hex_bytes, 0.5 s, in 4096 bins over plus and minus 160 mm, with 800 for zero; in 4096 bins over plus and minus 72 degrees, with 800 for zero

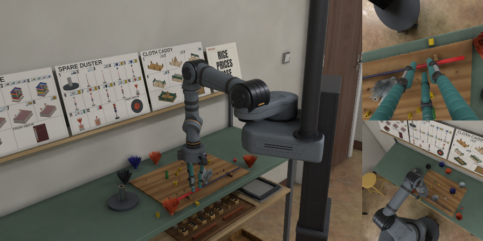R 25 833 1396, 0 100 -1, -32 -1 -95, 32. Base. Camera 888, -1 35 94, 100 4 0

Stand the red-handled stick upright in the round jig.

80D7FC912800800800C0A800800800
